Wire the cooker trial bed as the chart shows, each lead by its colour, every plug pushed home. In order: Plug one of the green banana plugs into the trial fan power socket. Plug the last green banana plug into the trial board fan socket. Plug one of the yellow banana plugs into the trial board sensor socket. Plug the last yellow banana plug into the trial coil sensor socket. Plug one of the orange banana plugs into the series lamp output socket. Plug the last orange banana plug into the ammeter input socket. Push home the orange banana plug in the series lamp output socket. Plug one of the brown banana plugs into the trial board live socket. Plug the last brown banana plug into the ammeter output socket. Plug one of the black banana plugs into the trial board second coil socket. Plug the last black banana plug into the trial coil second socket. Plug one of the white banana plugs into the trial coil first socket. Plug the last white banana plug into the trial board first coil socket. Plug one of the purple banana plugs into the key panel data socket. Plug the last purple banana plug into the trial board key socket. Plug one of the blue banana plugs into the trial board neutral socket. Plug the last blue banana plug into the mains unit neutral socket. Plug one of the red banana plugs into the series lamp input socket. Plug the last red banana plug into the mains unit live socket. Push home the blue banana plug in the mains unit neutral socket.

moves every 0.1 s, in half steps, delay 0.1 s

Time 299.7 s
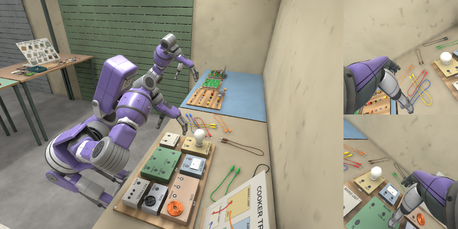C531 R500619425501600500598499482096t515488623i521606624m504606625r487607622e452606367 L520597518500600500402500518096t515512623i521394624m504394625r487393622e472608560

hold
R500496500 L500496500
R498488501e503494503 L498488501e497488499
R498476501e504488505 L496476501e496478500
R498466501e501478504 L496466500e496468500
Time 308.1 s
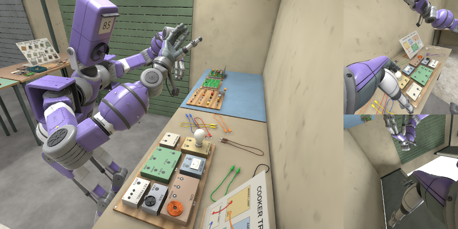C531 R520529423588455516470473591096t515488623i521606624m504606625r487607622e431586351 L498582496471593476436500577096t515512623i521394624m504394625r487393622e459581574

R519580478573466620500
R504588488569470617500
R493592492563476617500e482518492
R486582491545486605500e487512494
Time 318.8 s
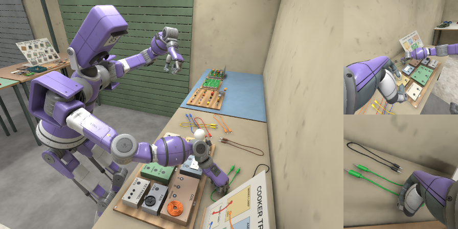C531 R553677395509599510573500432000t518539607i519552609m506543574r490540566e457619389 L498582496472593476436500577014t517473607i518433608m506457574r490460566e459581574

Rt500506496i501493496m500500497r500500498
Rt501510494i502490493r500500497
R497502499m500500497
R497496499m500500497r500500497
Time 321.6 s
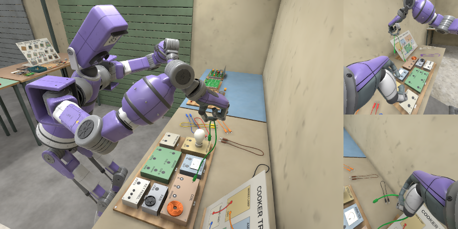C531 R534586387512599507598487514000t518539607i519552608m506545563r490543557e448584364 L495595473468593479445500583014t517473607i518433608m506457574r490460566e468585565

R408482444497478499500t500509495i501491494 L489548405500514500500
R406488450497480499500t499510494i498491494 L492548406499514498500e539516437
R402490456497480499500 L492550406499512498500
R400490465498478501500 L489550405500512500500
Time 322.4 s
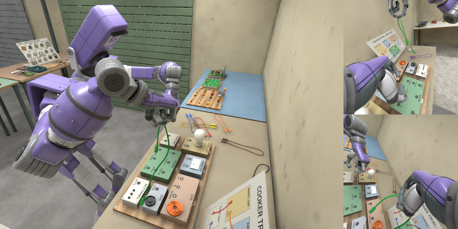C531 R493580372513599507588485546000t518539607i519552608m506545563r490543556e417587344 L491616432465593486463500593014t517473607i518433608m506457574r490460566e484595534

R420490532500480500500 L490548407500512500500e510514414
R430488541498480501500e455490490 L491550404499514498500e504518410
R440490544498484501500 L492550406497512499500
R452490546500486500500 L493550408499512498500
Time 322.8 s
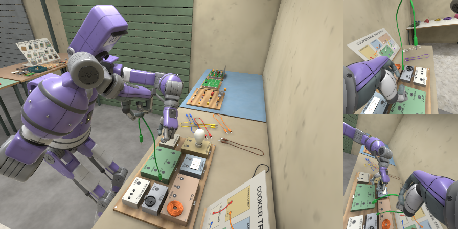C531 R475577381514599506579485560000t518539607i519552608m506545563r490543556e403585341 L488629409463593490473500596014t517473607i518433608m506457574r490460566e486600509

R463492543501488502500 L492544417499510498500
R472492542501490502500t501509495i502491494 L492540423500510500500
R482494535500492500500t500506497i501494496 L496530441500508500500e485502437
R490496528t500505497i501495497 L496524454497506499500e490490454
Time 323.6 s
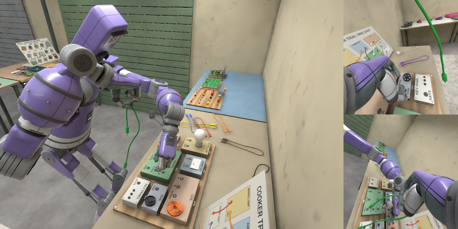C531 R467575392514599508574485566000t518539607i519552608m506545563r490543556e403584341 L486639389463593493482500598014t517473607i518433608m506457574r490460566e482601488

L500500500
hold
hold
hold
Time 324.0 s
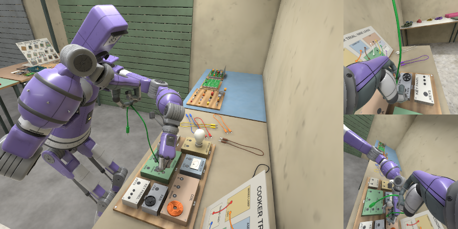C531 R467575392514599508574485566000t518539607i519552608m506545564r490543556e403584341 L486639389463593493482500598014t517473607i518433608m506457574r490460566e482601488

hold
hold
hold
hold
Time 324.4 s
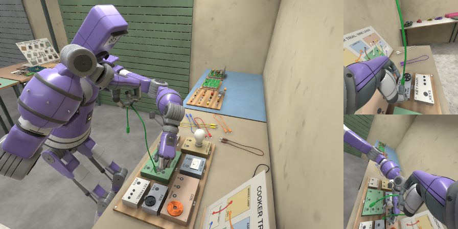C531 R467575392514599508574485566000t518539607i519552608m506545564r490543556e403584341 L486639389463593493482500598014t517473607i518433608m506457574r490460566e482601488

hold
hold
hold
hold
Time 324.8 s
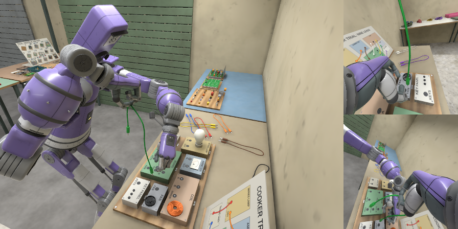C531 R467575392514599508574485566000t518539607i519552608m506545564r490543556e403584341 L486639389463593493482500598014t517473607i518433608m506457574r490460566e482601488

hold
hold
hold
hold
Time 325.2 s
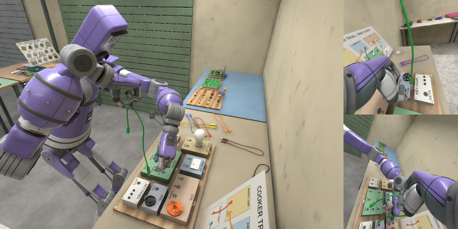C531 R467575392514599508574485566000t518539607i519552608m506545564r490543556e403584341 L486639389463593493482500598014t517473607i518433608m506457574r490460566e482601488

hold
hold
hold
hold
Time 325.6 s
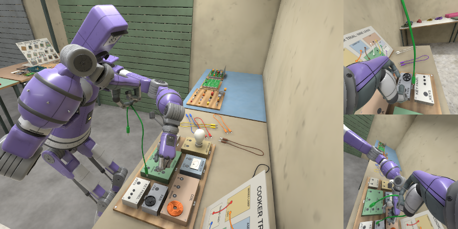C531 R467575392514599508574485566000t518539607i519552608m506545564r490543556e403584341 L486639389463593493482500598014t517473607i518433608m506457574r490460566e482601488

hold
hold
hold
hold
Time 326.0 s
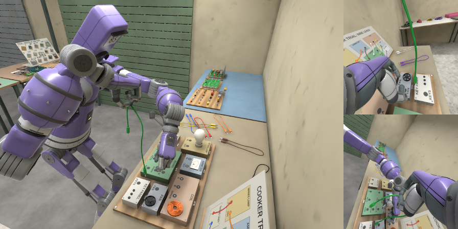C531 R467575392514599508574485566000t518539607i519552608m506545564r490543556e403584341 L486639389463593493482500598014t517473607i518433608m506457574r490460566e482601488

hold
hold
hold
hold
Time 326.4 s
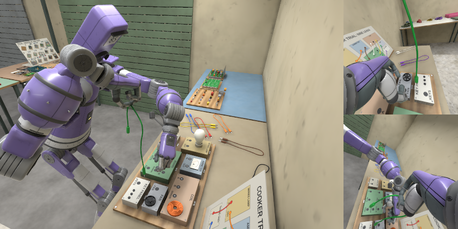C531 R467575392514599508574485566000t518539607i519552608m506545564r490543556e403584341 L486639389463593493482500598014t517473607i518433608m506457574r490460566e482601488

hold
hold
hold
hold
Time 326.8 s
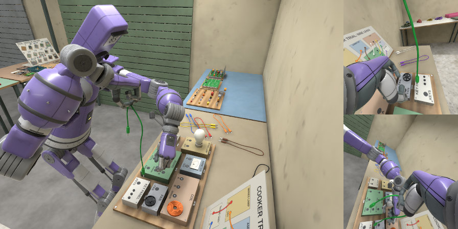C531 R467575392514599508574485566000t518539607i519552608m506545564r490543556e403584341 L486639389463593493482500598014t517473607i518433608m506457574r490460566e482601488

hold
hold
hold
hold
L480502493e502492504
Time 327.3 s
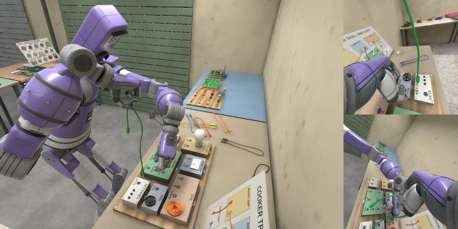C531 R467575392514599508574485566000t518539607i519552608m506545564r490543556e403584341 L486639389463593493482500598014t517473607i518433608m506457574r490460566e482601488

L461506488497500499500e504488505
L452506487496500500500e504492505
L454504488
L459502491
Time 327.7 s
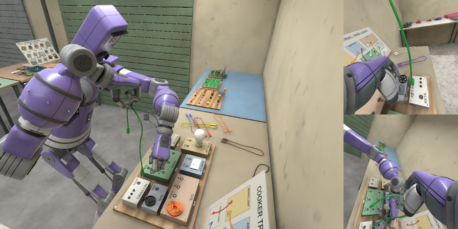C531 R467575392514599508574485566000t518539607i519552608m506545564r490543556e403584341 L479640387463593492482502598014t517473607i518433608m506457574r490460566e482599488

L467500494
L481500497
hold
hold
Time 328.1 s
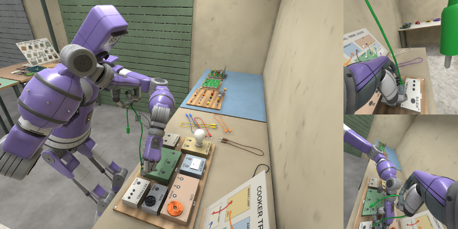C531 R467575392514599508574485566000t518539607i519552608m506545564r490543556e403584341 L472640386463593491482502598014t517473607i518433608m506457574r490460566e482599488

L500500500
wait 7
L497502499t500495500i500505500
L497504497
L497504497i500505500
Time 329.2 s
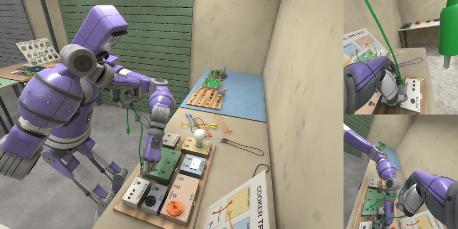C531 R467575392514599508574485566000t518539607i519552608m506545564r490543556e403584341 L472641385463593491482502598011t517471607i518435608m506457574r490460566e482599488

Lt500498500i500505500
Li500505500
Lt500498500i501505500
Lt500497500i501505500
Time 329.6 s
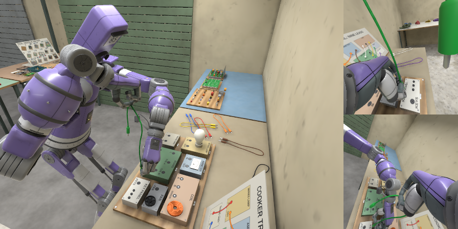C531 R467575392514599508574485566000t518539607i519552608m506545564r490543556e403584341 L472641385463593491482502598004t517468607i518441608m506457574r490460566e482599488

Lt500497500i501505500
Lt500497500i500505500
Lt500497499i500505499
Lt500497499
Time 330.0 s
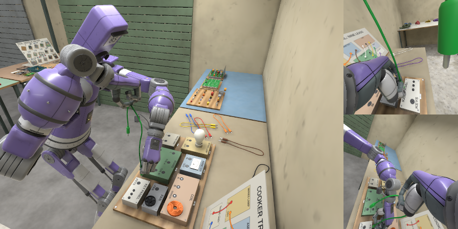C531 R467575392514599508574485566000t518539607i519552608m506545564r490543556e403584341 L472641385463593491482502598000t517465607i519446608m506457574r490460566e482599488

Lt501499499
Lt501495497i501506496m500500498r500500498
Lt501491495i502510494m500500497r500500497
Lt501490495i502510494m500500497
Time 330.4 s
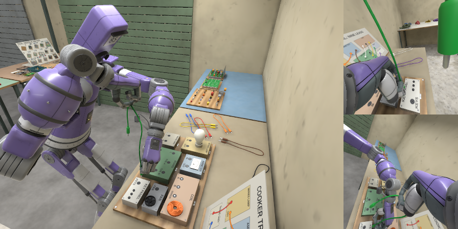C531 R467575392514599508574485566000t518539607i519552608m506545564r490543556e403584341 L472641385463593491482502598000t518464606i519447608m506457574r490460566e482599488

R497508497502498499500 L508500499500498500500m500500497r500500497
R488528492507496495500 L524496495502492499500i502510493m500500497r500500497
R479548487513496490500 L539494490504486498500m500500497
R472560483514496488500e334450511 L547496489503482497500t501489494i502511493m500500497r500500497
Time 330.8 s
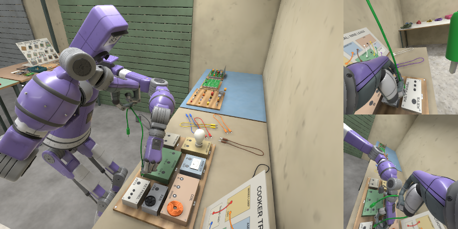C531 R467578391515598510572482567000t518539607i519552608m506545564r490543556e397585340 L474641385463593491480502598000t518464607i519448608m506457570r490460562e482599487

R469564482516496485500i501494496e342440530 L551504492503482497500
R468572479519496484500t501507496i502493495m500500499e370458540 L541518494501486497500m500500497r500499497
R468578474521496483500t501508496i502492495r500500499 L528530495499492498500
R471572475519496484500t500509495i501491494 L514540497500496500500m500500497r500499498
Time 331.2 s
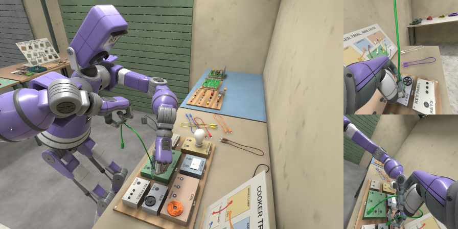C531 R459594387525594524567465566000t519539607i521552608m506545563r490543556e360575348 L485643383466593488467500595000t518464607i519448609m506457566r490459558e481599485

R475560480516496487500t499506497i498494496m500501500 L504544500
R480546489510496492500t498505497i497496497 L500542500m500499498r500499498
R486532493507496495500i498495497 L502532499
R492516497m500500501r500500501 L500516500
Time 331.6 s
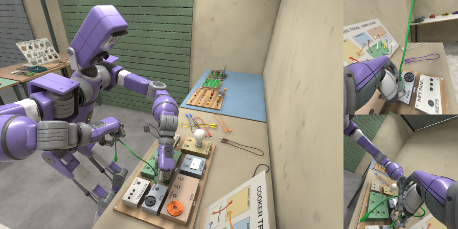C531 R455605384533588534562452563000t519539607i520552609m506545563r490543556e353577351 L486651382466593488466500594000t518464607i519448609m506456563r490458557e480603484

hold
hold
hold
L500500500
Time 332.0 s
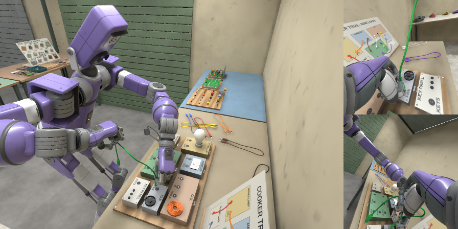C531 R454607384533587536560451563000t518539607i519552609m506545564r490543556e353577351 L486653382467593488466500594000t518464607i519448609m506456563r490458556e480604484

hold
L501502502498500496500e503492503
Re497508499 L503504503497500493500
R500502500 L503506503497500493500
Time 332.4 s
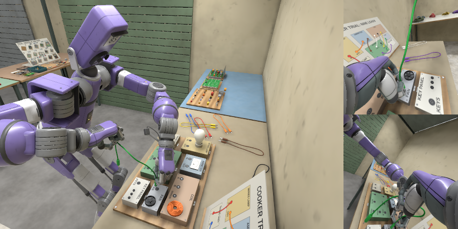C531 R454607384533587536560451563000t518539607i519552609m506545564r490543557e353577351 L486653382468594487467501594000t518464607i519448609m506456563r490458556e480604484

L501508502
L498508501
L500508500
L500508500
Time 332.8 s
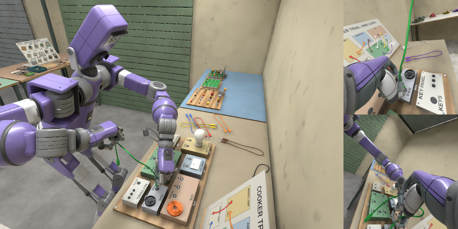C531 R454607384533587536560451563000t518539607i519552609m506545564r490543557e353578351 L487655383471595486467503594000t518464607i519448609m506456563r490458556e480604486

L500506500
L500504500
hold
hold
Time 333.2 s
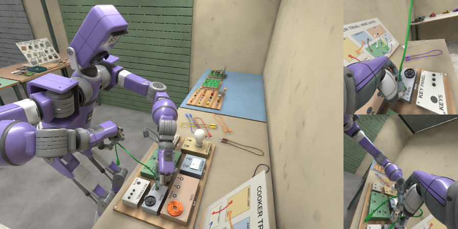C531 R454607384533587536560451563000t518539607i519552609m506545564r490543557e353578351 L487656383471595486467503594000t518464607i519448608m506456563r490458556e480605485

L500510500
L500518500
L498522501
L499524503
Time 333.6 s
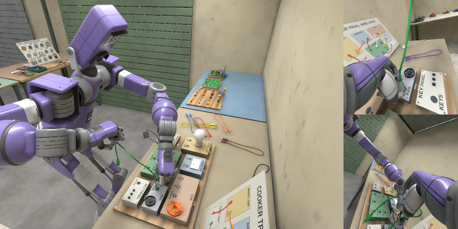C531 R454607384533587536560451563000t518539607i519552609m506545564r490543557e353578351 L487657383471595486467504594000t518464607i519448608m506456563r490458556e480605485

L498526505
L496530506
L496536506
L493538505
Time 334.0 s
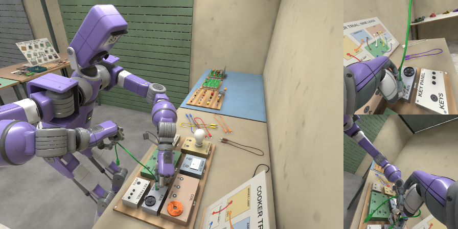C531 R454607384533587536560451563000t518539607i519552609m506545564r490543557e353578351 L486660383471595485466505594000t518464605i519447608m506456563r490458556e479607486

L493534505
hold
hold
L493530505
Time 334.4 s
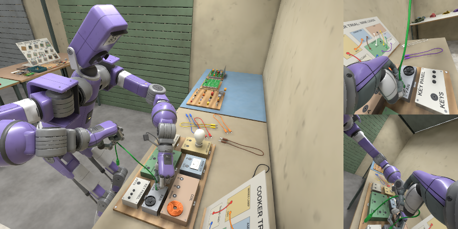C531 R454607384533587536560451563000t518539607i519552609m506545564r490543557e353578351 L486660383471594485466505594000t518464604i519446607m506456563r490458556e479608486

L497520503
L498508501
L500498500
L500492500
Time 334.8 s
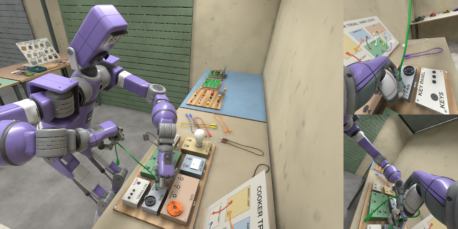C531 R454607384533587536560451563000t518539607i519552609m506545564r490543557e353578351 L487660383471595486467503594000t518464606i519447608m506456563r490458556e479607485

hold
hold
hold
R497500510500496500500 L500500500t501491495i502509493m500499501r500500501
R495502519503494501500 L500502500t500499499i500500496m500500505r500501504
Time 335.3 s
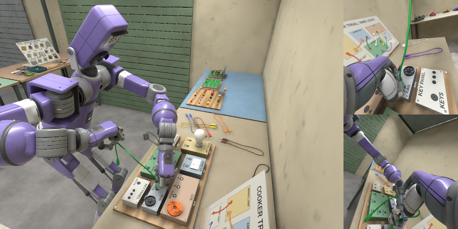C531 R454607384533587536560451563000t518539607i519552609m506545564r490543557e353578351 L487659383471595486467503594000t517463606i519447609m506456563r490458556e479607485

R495502524503492503500 Lt500506500i499490499m500499507r500502508
R497502519502494504500 L502500499t500510502i498486500m500501506r500501507
R498502512 L512488504t500511502i498487501m500500504r500501506
R500502504500498500500 L523476510t500505500i499494500
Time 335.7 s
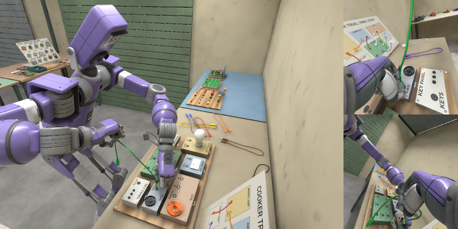C531 R453607389530587539558451565000t518539607i519552609m506545564r490543557e354578350 L487659383471595486467503594010t517470607i518436608m506456570r490459563e479607485

L526466511m500501504e509476507
L520458507r500500501
L513444505
L504436509
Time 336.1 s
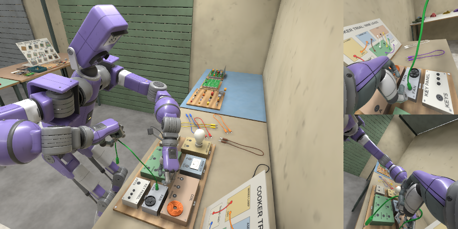C531 R453608389529587539557451566000t518539607i519552609m506545564r490543557e354579350 L491652384471595486467503594014t517473607i517433608m506457573r490460566e481603486

L488432524501498502500
L472434542502496504500
L456448557500496504500e522464569
L441466563500496504500e518470570
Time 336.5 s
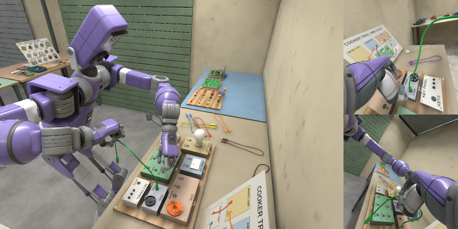C531 R453608389529587539557451566000t518539607i519552609m506545564r490543557e354579350 L489638390470594486465503594014t517473606i517433608m506457574r490460566e484596493

L428486555502496506500e512482560
L422502541502496506500e506494541
L424508525502496506500e502498521
L432508508e500502504
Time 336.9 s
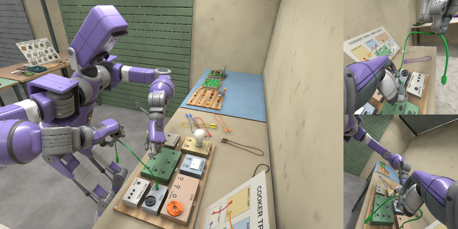C531 R453608389529587539557451566000t518539607i519552609m506545564r490543557e354579350 L472634402468593485461501592014t517473606i517433608m506457574r490460566e487591507

L447506498500498504500e498502490
L460504492
L476502495
hold
